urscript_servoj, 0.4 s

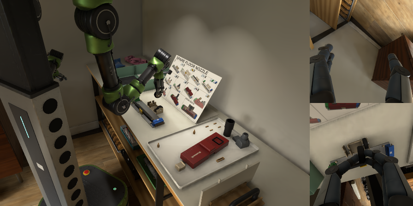R joints 13 2 119 31 -101 128, 473 -272 919, -5 -8 -100, -65 -76 9, 9, tips 0 -12 144, 12 14 146, -12 14 146. L joints 34 -23 128 -28 -110 -35, 282 427 853, 33 35 -88, -94 6 -33, 126, tips 0 75 145, 12 -74 147, -12 -74 147. Torso joints 638. Base. Camera -496 -797 1529, 74 41 -53, 50 -86 2
servoj([0.2352, 0.0388, 2.0685, 0.5351, -1.7616, 2.2375]) # right
rq_move(236) # right
set_thumb([0.000, -0.012, 0.144]) # right
set_index([0.012, 0.014, 0.146]) # right
set_middle([-0.012, 0.014, 0.146]) # right
servoj([0.5859, -0.4007, 2.2328, -0.4935, -1.9255, -0.6128]) # left
rq_move(0) # left
set_thumb([0.000, 0.075, 0.145]) # left
set_index([0.012, -0.074, 0.147]) # left
set_middle([-0.012, -0.074, 0.147]) # left
set_torso([0.638])
set_base([0.000, 0.000, 0.0000])

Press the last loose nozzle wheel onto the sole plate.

servoj([0.1126, 0.0761, 1.9595, 0.5692, -1.7378, 2.1436]) # right
rq_move(255) # right
set_thumb([0.000, 0.014, 0.129]) # right
set_index([0.012, -0.012, 0.133]) # right
set_middle([-0.012, -0.011, 0.133]) # right
servoj([0.5864, -0.4021, 2.2344, -0.4929, -1.9250, -0.6132]) # left
set_base([0.000, 0.000, 0.0001])
